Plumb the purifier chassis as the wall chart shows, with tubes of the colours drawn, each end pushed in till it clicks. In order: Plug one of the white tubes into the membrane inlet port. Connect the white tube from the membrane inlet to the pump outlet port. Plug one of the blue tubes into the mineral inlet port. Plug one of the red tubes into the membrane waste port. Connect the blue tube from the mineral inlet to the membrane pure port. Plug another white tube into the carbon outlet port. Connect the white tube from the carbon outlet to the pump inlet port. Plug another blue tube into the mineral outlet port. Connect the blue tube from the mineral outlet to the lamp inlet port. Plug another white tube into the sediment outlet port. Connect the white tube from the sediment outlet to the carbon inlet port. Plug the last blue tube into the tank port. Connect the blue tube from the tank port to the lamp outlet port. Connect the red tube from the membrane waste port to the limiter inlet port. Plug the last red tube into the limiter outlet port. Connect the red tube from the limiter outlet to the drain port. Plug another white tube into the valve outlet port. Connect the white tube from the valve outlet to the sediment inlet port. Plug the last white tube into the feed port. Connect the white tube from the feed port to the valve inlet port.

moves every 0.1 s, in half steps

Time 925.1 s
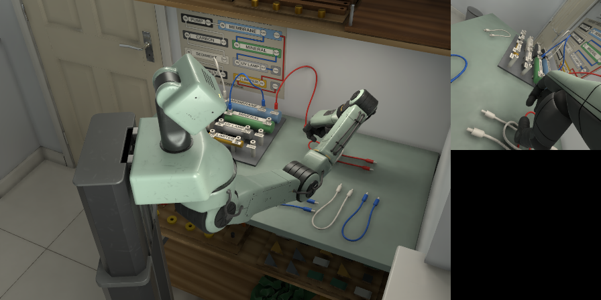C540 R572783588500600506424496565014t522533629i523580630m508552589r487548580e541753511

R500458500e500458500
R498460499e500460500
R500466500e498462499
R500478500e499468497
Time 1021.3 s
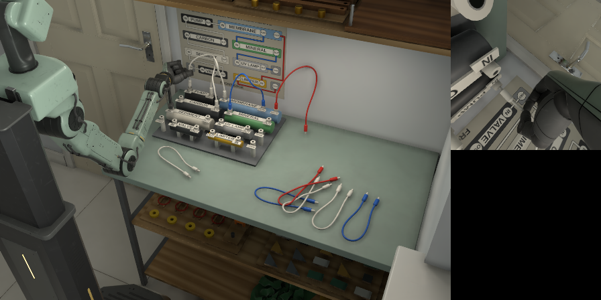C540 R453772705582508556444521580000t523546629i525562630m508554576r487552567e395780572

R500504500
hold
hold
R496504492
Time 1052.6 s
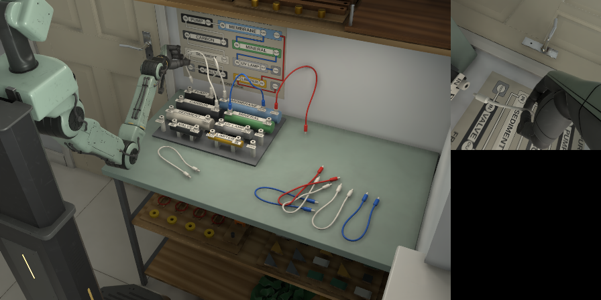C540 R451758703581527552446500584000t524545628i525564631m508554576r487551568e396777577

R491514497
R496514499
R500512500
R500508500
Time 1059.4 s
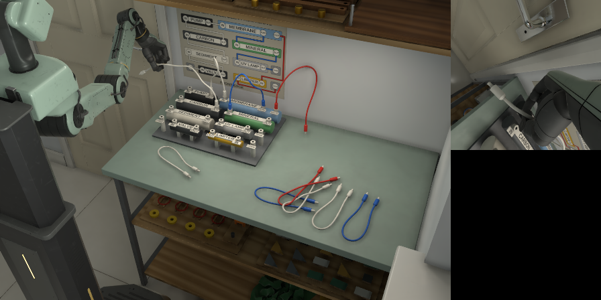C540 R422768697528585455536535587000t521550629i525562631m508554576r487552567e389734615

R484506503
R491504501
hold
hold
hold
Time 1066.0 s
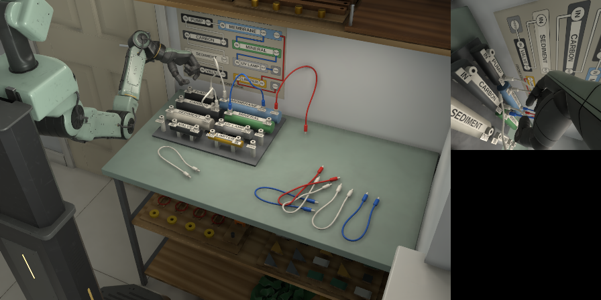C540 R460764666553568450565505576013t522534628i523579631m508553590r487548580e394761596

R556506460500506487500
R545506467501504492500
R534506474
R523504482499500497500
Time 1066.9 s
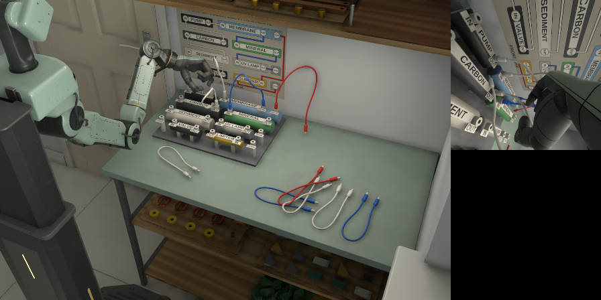C540 R472765657556564448567501574013t522534628i523579631m508553590r487548580e398765591

hold
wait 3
R489502507503504499500
R478504514504508495500t500503500i500497500
R475504519505512491500t500504499i500496498m500500498r500500499
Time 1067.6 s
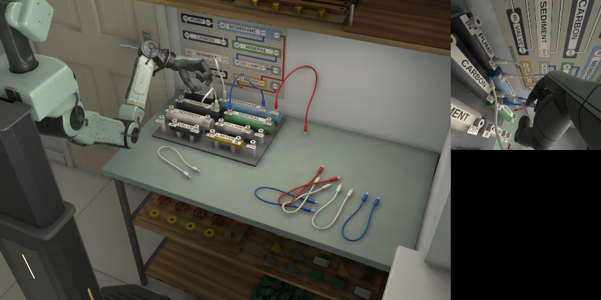C540 R469765658556564447569499572012t522535628i523578631m508553590r487548580e397765592

R477506518508518488500t500500501i500499500m501500500r500501500
R482510517512520485500t500500501r500501500
R485512518513522481500t500505498i501494498m500500499r500500498
R488514517514522477500t500499500i500499500m499500500r500499500
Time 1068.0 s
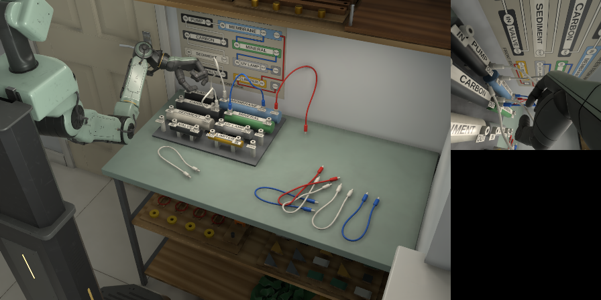C540 R465767662555562444579485560007t522538628i524576630m508552589r487549579e393762595

R488518517515518474500t500501499i500499499
R490518518518514472500t500499501i500502501m500500501
R490516516519510470500i500501501
R490518516519506470500
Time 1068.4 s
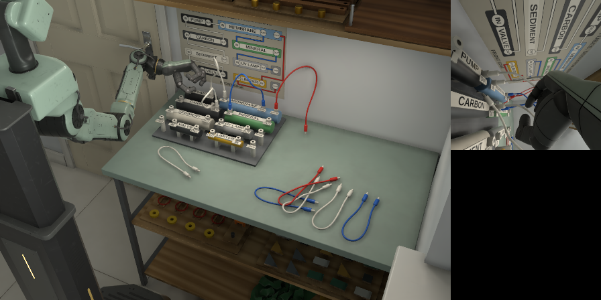C540 R463771666561558445579461547007t522538628i524575630m508552589r487548579e390761597

R493520514519504470500
R497522514517500470500
R498524512516496472500
R504526506514494477500
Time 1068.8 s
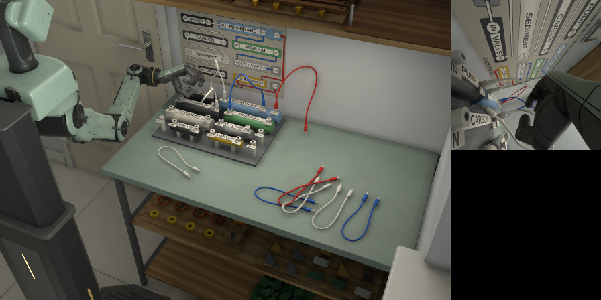C540 R463775669573550452568438539007t522538629i524576631m508552589r487548579e387762596

R510528501512494485500
R516528495505498491500
R516522495
R510512497
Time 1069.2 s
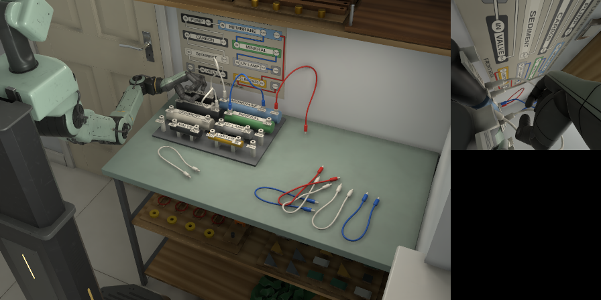C540 R466781669577546456562431538007t522538629i524576631m508552589r487548579e388764595

R503504499
R501500498
hold
hold
hold
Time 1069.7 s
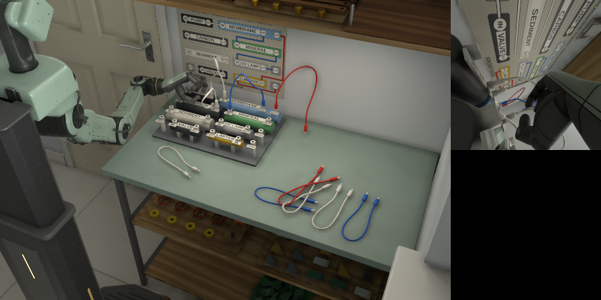C540 R466781669577546456562431538007t522538629i524576631m508552589r487548579e388764595

hold
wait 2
R510508497504496508500t500501500i500499500
R521516494505492516500i500499499
R527518490506492519500t500505498i500495498m500500498r500501498
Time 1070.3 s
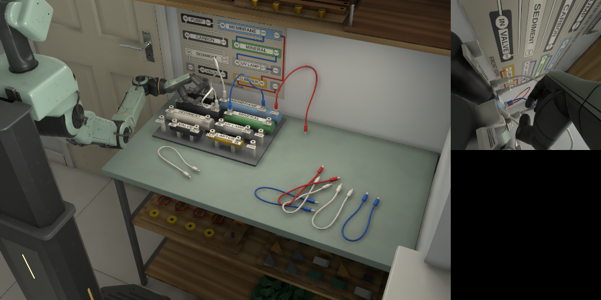C540 R469784668575553460566436538006t522539629i524575630m508552589r487548579e389766592

R524518491507494517500t500500499i499500500m500500501r500501500
R519516494504494514500t500503498i500497499m500500499r500500499
R516514495503494510500t500498501i500501501m500500501r500500501
R517514493502498505500t500501500i500498499
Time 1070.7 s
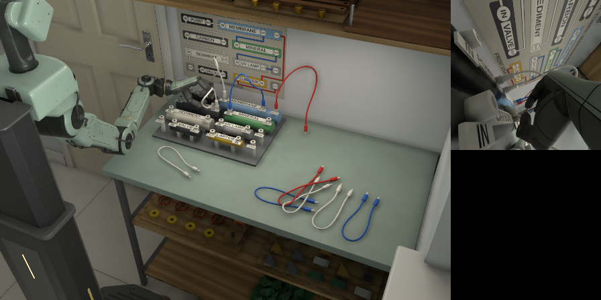C540 R473788667571561465570441539003t522540628i524573630m508552589r487549579e391769588

R518516489t500499502i500501501r500500501
R518514491t500499501
R513512492
R510508495
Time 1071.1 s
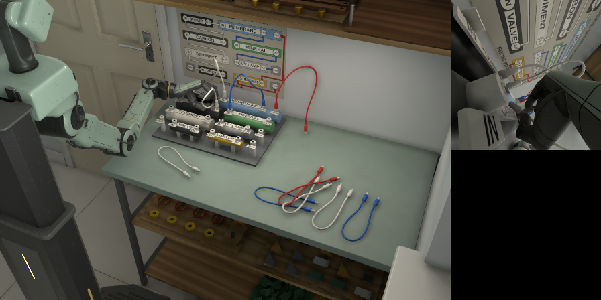C540 R477791665571561464571441539004t522540629i524574631m508552589r487549579e393770587

R508506496
hold
R501502498
hold
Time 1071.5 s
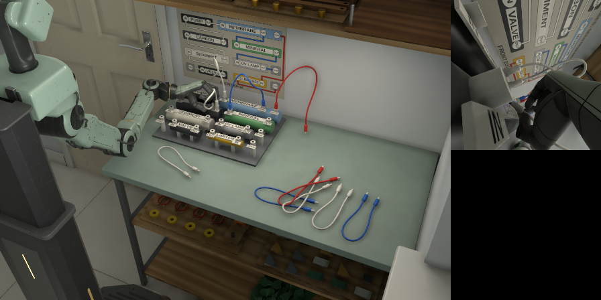C540 R477791665571561465571441539004t522540629i524574630m508552589r487549579e393770586

Ri500499500
hold
hold
R503500499t500504500i500497500
R503502499t500505500i500495500
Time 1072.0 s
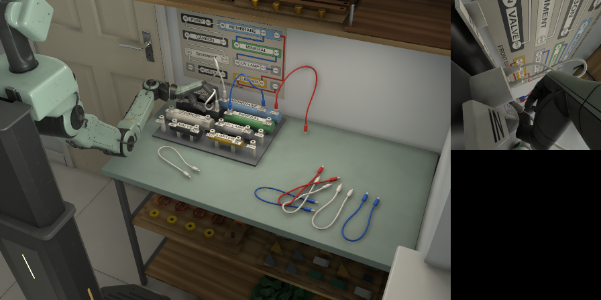C540 R477791665571561465571441539003t522540629i524572630m508552589r487549579e393770586

hold
Rt500503500i501496500
Rt500503500i501496500
Rt500503500i501496501
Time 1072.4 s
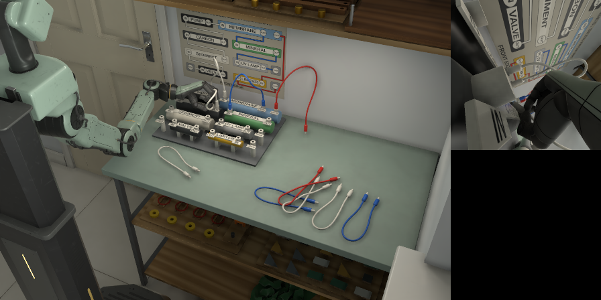C540 R477791665571561465571441539000t522545629i525567630m508552589r487549579e393770586

Rt500504500i500496501
Rt500504498i500497498
R498494499t502514492i502487492m500500497r500500497
R491488501t503523486i504480486m500500496r500500496
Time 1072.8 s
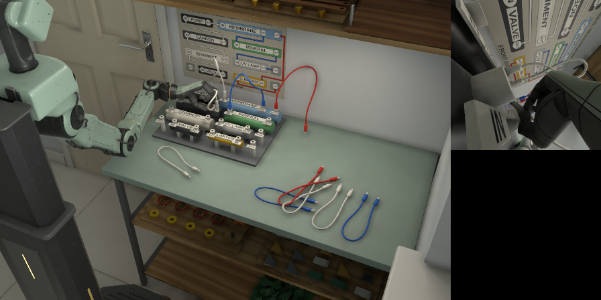C540 R477791665571561464571441539000t522547629i526565631m508552589r487549579e393770586

R484478505t503520488i503481488m500500496
R478470507t502515491i502485491m500500496r500500497
R473460510t502512493i502488493m500500496r500500497
R470452513m500500496r500500497
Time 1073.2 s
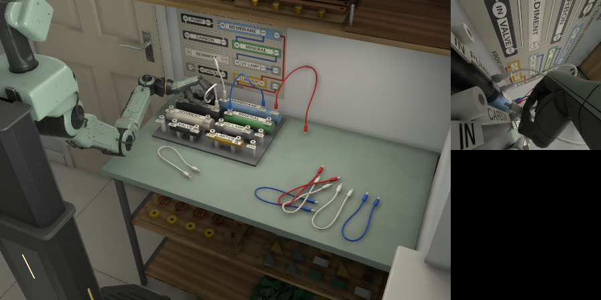C540 R473785666571561465571441539000t522547630i525565631m508552583r487549574e391770587

R470450515m500500496r500501497
R472456514m500500496r500501497
R482476509m500500497r500501497
Rm500501497r500501497
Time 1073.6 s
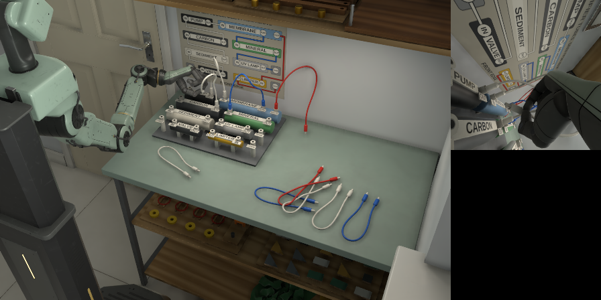C540 R467776669571561465571441539000t522547630i525565631m508553578r487550570e389768590

R500500500
Rr500501498
Rm500501499r500501499
R497498501
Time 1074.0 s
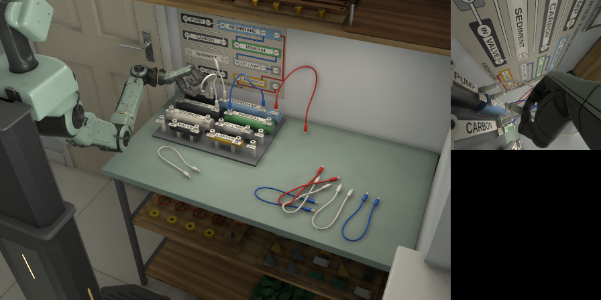C540 R467776669571561465571441539000t522547630i525565631m508554576r487551567e389768590

R491496508
R484494516499498502500
R480492523495494502500
R478490526490490505500
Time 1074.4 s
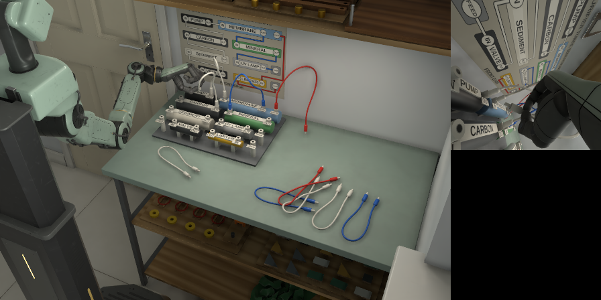C540 R463775673571561465570443543000t522547630i525565631m508554575r487551567e388767592

R480492527487486508500
R482494528483482511500
R484496528480478514500
R486494529478476516500
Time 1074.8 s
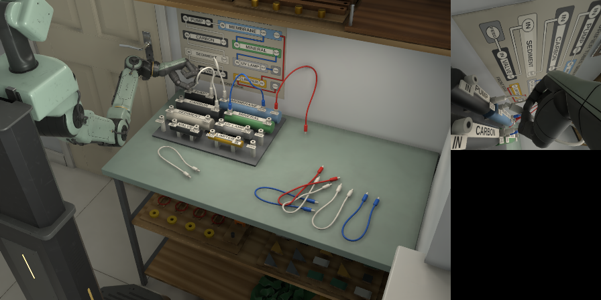C540 R460773679570563466568457560000t522547630i525565631m508554575r487551567e387765594

R489496526476476515500t502514492i503487492
R491498526476476515500t502516490i503485490
R493500525477476518500t503518489i504483489
R493500525477474518500t503521487i504481487
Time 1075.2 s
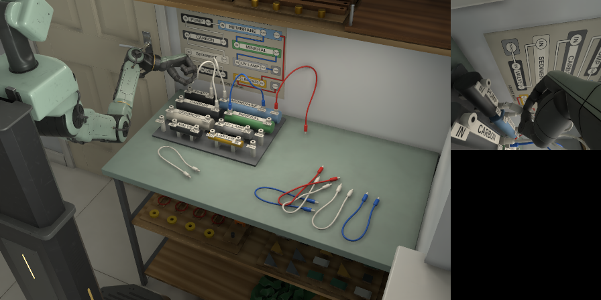C540 R458773685568565467559477578000t522547630i525565631m508554575r487551567e388762596

R496502524478474516500t504523485i505479485
R498502525478476516500t504525483i505477483
R500504525477476518500
R501508528477476518500
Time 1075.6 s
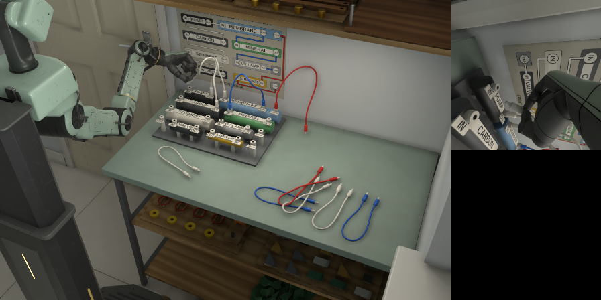C540 R457774691567567468544499590000t522547630i525565631m508554575r487551567e391758599

R503508528478476516500
R505508529480478514500
R509512530483482511500
R511514529489486509500
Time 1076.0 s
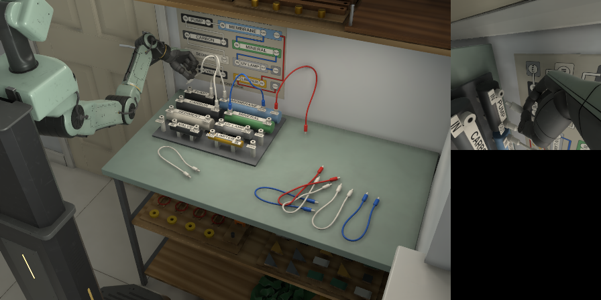C540 R458777697565568467530517594000t522547630i525565631m508554575r487551567e395749605

R511514523494492506500
R511512517
Rt504523484i505478484
R501502503502498501500t503521486i504480486
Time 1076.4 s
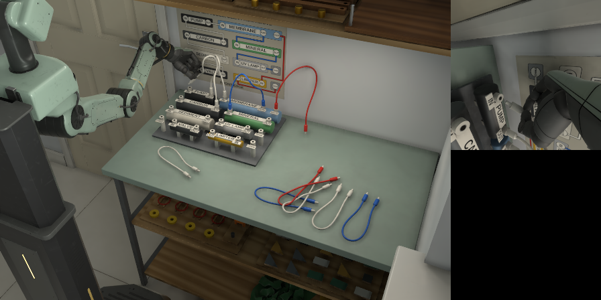C540 R460779700565569467528519594000t522547630i525565631m508554575r487551567e398744608

Rt502517489i503483489m500500499r499501499
Rt502513492i503487492m500500498
Rt501512493i502488493m500500499
Rm500500501
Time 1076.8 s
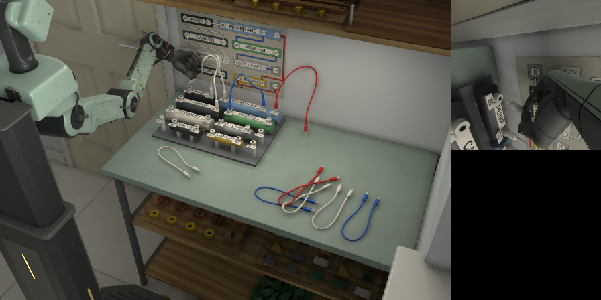C540 R460779701565569468527518595000t522547630i525565632m508554574r486552566e398744608

Rt501510494i502490494r500499501
Rt501507496i502493496m500499503r501499502
Rt501505497i501495497m500499505r501498504
Rm500499506r500498505
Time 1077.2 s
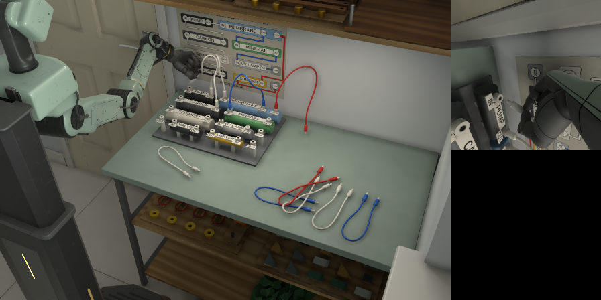C540 R460779701565569468527518595000t522546630i525565632m508553579r487550570e398744608

Rt500506497i500494497r500499504
Ri501494496
Rt501508496i502493496
hold
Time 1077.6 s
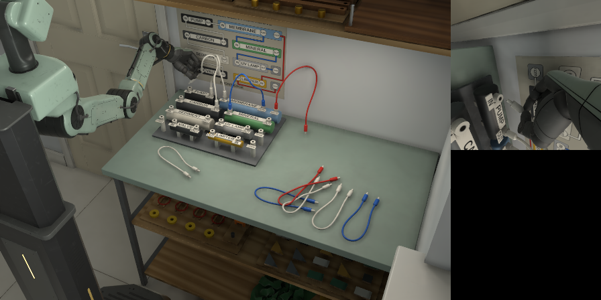C540 R460779701565569468527518595000t523547630i525565632m508553582r487550573e398744608

Rt501509495i502492495m500500499r500500499
Ri501491495
Rt501510495m500500498r500500498
Ri501490494
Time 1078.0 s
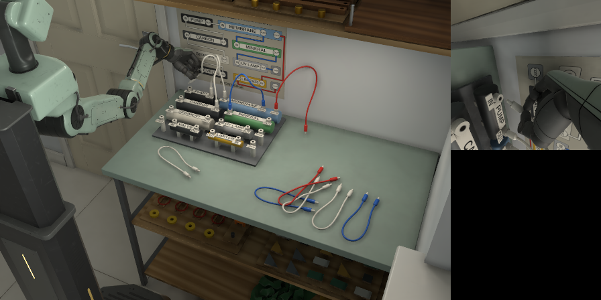C540 R460779701565569468527518595000t523547630i525565632m508553580r487550571e398744608

Rt501511494m500500498r500501499
Rt500507496i501493496m500500499
Rt500505497i501495497m500500501r500500501
Rm500500503r500499502
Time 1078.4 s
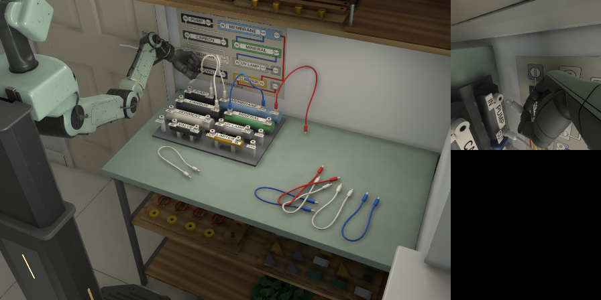C540 R460779701565569468527518595000t522546630i525565632m508553580r487550571e398744608

Rm500500504r500499503
hold
hold
R500498500501498498500r500500501
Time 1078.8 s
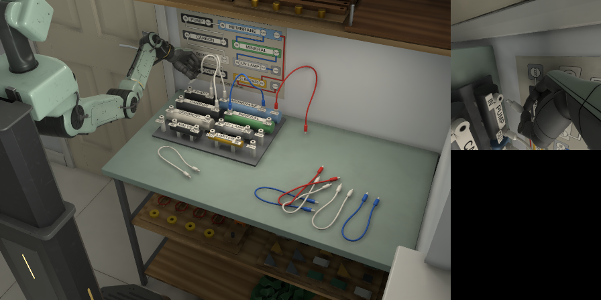C540 R460779701565569468527518595000t522546630i525565632m508553583r487550573e398744608

R499496502499492496500m500500501
R497496503500488494500
R497494503501484492500
R497496503499480491500
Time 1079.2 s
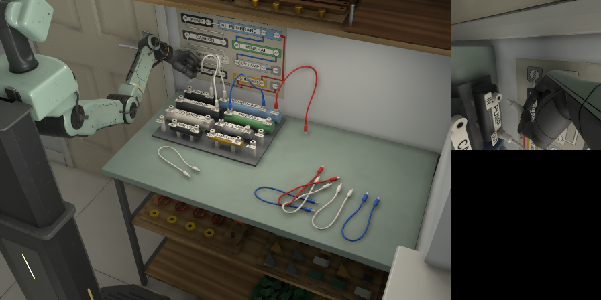C540 R460778702572565475518517597000t522546630i525565632m508553584r487550574e397749605

R497498503499478489500t500506497i501494497
R499502504500476487500t500507497m500500499
R498506506500476487500t500507496i501493496r500500499
R499506504499480489500t500508496m500500498
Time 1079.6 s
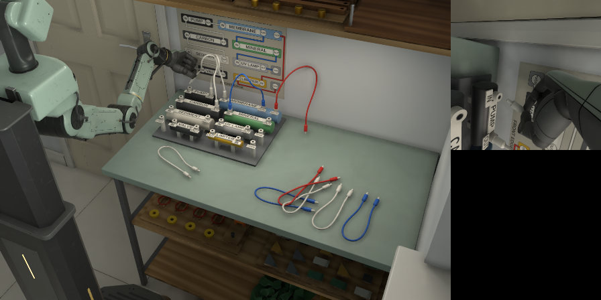C540 R460778703580558489502516599000t522546630i525565632m508553583r487550574e396756600

R497508503501482492500t501509495i502492495m500500498r500500498
R497508501501486492500i502491495m500500498
R499506502500490494500t501510495m500500498r500501498
R499502502i501490494
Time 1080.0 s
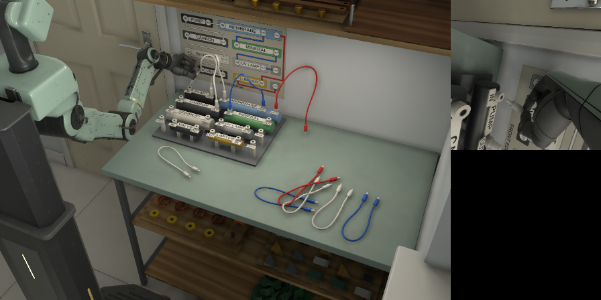C540 R459779704584554497494516598000t523547630i525565632m508553580r487550571e395760597

R500502500500498500500t501511494m500500498r500501498
R500502500t501510494
Rt501507496i502493496
Rt500505497i501495497m500500502r500499501
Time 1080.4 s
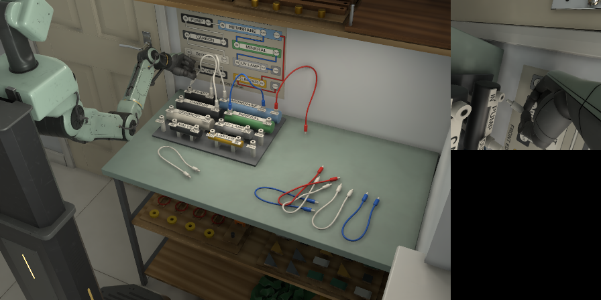C540 R459779704584554497493516598000t522546630i525565632m508553579r487551570e395761596

R500502500m500500503r500499503
R500508500t500506497i501494497m500500503
R500510500499500502500m500500502
R500512500t500507497
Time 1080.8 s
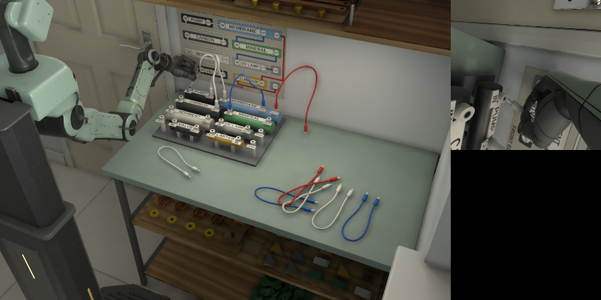C540 R459781704583555497493516598000t522546630i525565632m508553582r487550573e395761596

R500510500t500508496i501493496
R498510499m500500499
R498506499t500506497i501494497r500500499
R498506499i501495497r500499500
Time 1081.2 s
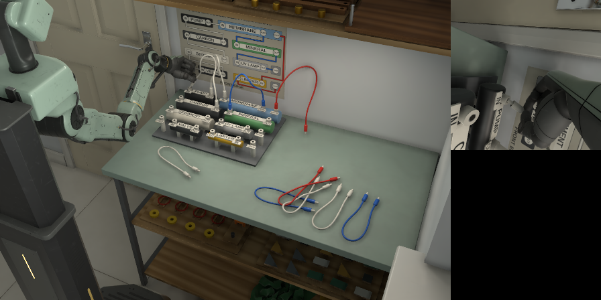C540 R459783704583555497493516598000t522546630i525565632m508553582r487550572e395761596

R494502498504500493500m500500501r500500501
R491500497509500480500m500500502
R487498495512502472500r500500502
R486498493512502470500m500500502
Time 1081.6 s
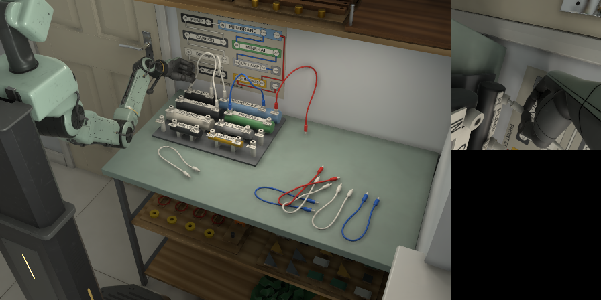C540 R458782703591542499496510599000t522546630i525565632m508553583r487549574e392765592

R485500495513502468500
R487502495513502468500
R487502494512502470500m500500501r500500501
R485504495512502470500
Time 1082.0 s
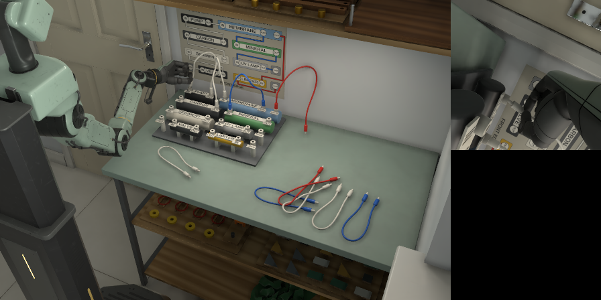C540 R455780702598522501499501600000t522547630i525565632m508553585r487549575e387771587

R487502495508500484500
R490502499502500507500
R496502501501500522500
R497500501499500527500i501494497
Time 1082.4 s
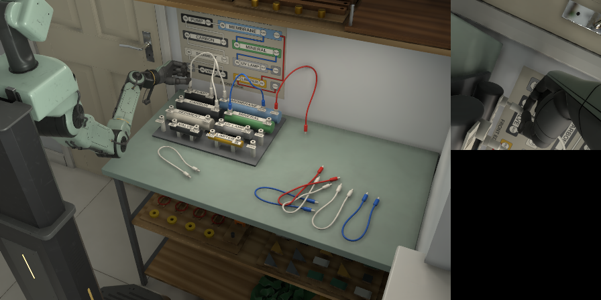C540 R454780702596527501499498600000t522547630i525565632m508553585r487549576e386772586

R496500499498500529500t501507496i501493496
R496502501499500527500r500500499
R497502501499498521500t502508495i502492495m500500499
R500504500i502491495
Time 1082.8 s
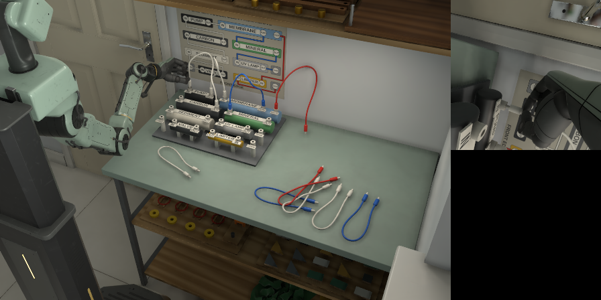C540 R453781702590543502498498600000t522547629i525565632m508553584r487549575e388770588

R501504498t502509495
Ri502490494r500500499
Rt502510495m500500499
Ri502489493
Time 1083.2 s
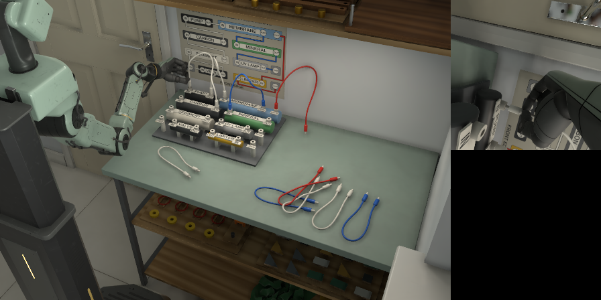C540 R452780702590544502498498600000t522547629i525565632m508553583r487549574e388770588

Rt501511494
Rt501512494i501488493m500500499r500500499
R501508498t502512493i502487492
R499512497t502513493
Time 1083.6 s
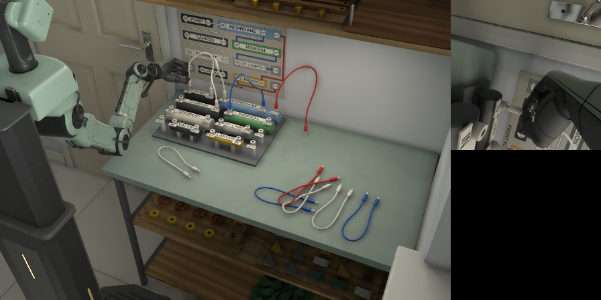C540 R452781702590544502498498600000t522547629i525565632m508553583r487549573e388770588

R497520497i503486492m500500499
R499526497t502514492i503486491r500501499
R503528499i503485491m500500499
R507532498t503515491
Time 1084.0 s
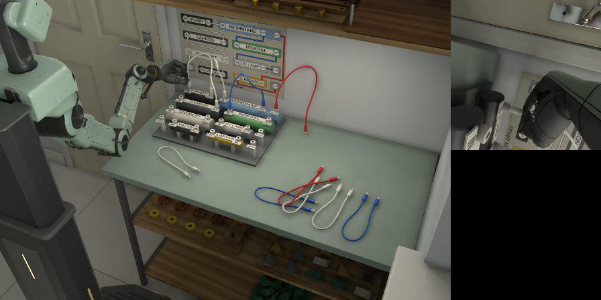C540 R452783702590544503498497600000t522548629i525565632m509553582r487550572e388771587

R507532498i503484490m500500499r500500499
R503528497t502513493i502487492
R501530498t502510495i502489494
R501532498t501507496i500492495m500500501r500499501
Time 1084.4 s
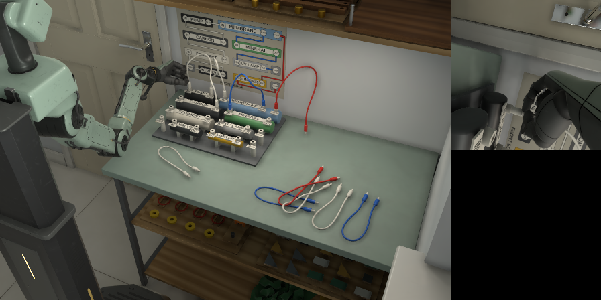C540 R451784702590544503498497600000t517549628i527560628m509553581r487550571e388771587

Rt505503498i498499500m500500502r500499502
R507522498t507504499i499499500m499500503r500499503
R509512499t507505499i500498500
R509502499t507506498m500500501
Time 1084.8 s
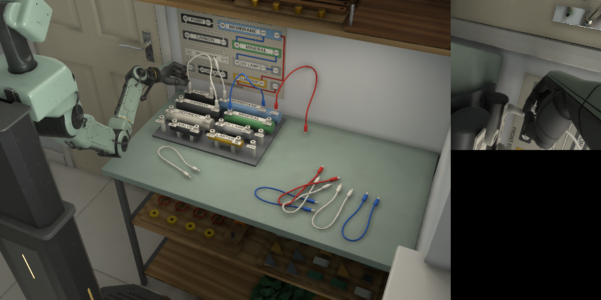C540 R451784701590544503498498600000t516548628i526560628m508553584r487549574e388771587

R509496499
R506492500t507507497i500497499
R506494500t506508497i501496498
Rt505508496i501495497
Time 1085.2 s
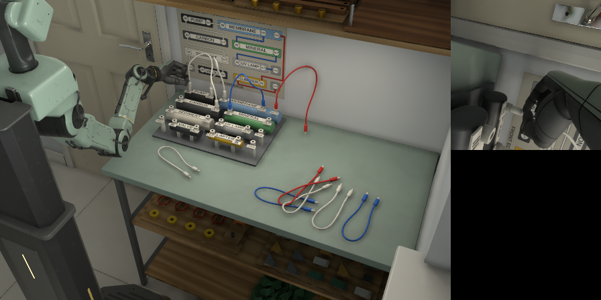C540 R452783701590544502498499600000t519548628i526561629m508553584r487549574e388771587

R504498499t504509496i501494497m500500499r500500499
hold
Ri501493496
Rt504506497i501497498m500500501r500500501
Rt503496500i499507500m500500503r500500503
Rt503487502i498516501m499501504r500500505
Rt502485503i497517502m500500503r500500505
